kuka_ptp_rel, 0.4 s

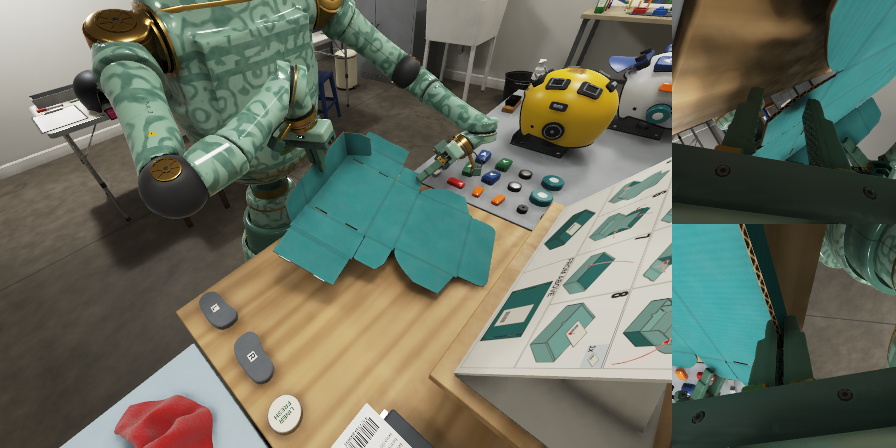R joints 71 22 -86 133 99 -109 34, 279 -7 180, 2 23 -97, -95 -30 -9, 3. L joints 41 40 -44 59 150 -118 -125, 415 248 59, -37 -78 -50, 41 -62 67, 35. Torso joints 343. Base. Camera 769 -422 591, -53 49 -69, 72 69 -7

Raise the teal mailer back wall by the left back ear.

R: GRIP(0.3)
L: PTP_REL {A1 2.22, A2 -1.73, A3 -0.47, A4 2.22, A5 -0.62, A6 1.27, A7 3.75}
L: GRIP(0.3)
